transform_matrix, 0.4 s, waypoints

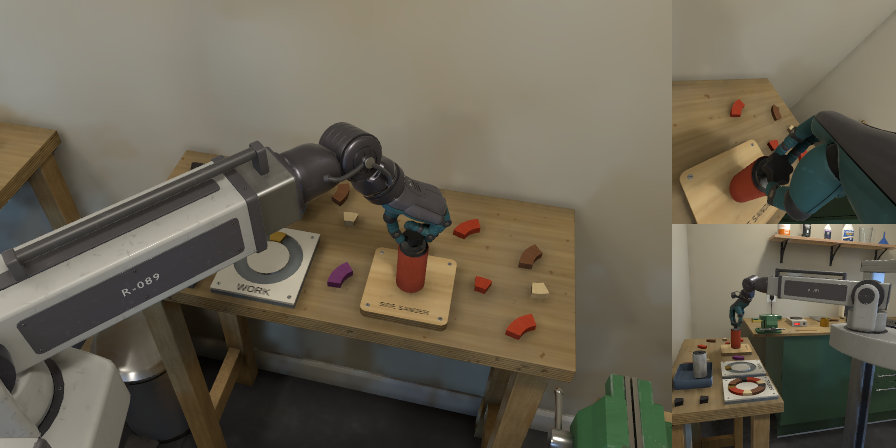R 376 -533 148, 1 1 -100, 20 -98 -1, 31, tips 15 24 122, 24 71 123, 6 69 122, -8 28 68, -17 30 59. Base. Camera -318 -426 883, 70 2 -71, 0 -100 -2
matrix: 0.980 0.196 0.007 0.376 0.196 -0.980 0.015 -0.533 0.010 -0.013 -1.000 0.148; gripper: 0.031; thumb: 0.015 0.024 0.122; index: 0.024 0.071 0.123; middle: 0.006 0.069 0.122; ring: -0.008 0.028 0.068; little: -0.017 0.030 0.059
base: 0.000 0.000 0.000

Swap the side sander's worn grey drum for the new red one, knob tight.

matrix: 0.763 -0.647 0.008 0.377 -0.647 -0.763 0.004 -0.532 0.004 -0.008 -1.000 0.148; index: 0.024 0.071 0.122; middle: 0.006 0.070 0.121
